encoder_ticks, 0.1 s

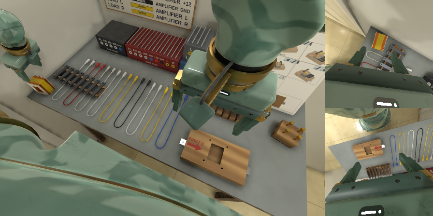R joints 114 10 -86 121 -105 106 -103, 285 10 317, 0 0 -100, 0 100 0, 110. L joints 118 102 -125 98 90 -96 -43, 294 671 141, -7 38 -92, 96 26 4, 72. Torso joints 335. Base. Head 25 60. Camera 128 29 575, 46 22 -86, 43 -90 0
3347,2167,1072,3426,850,3253,880,110,3389,3211,628,3161,3072,952,1560,72,335,0,0,2048,2336,2725

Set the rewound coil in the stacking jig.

3346,2167,1071,3426,850,3252,880,110,3272,3166,633,3096,3010,1110,1466,71,336,0,0,2048,2337,2724
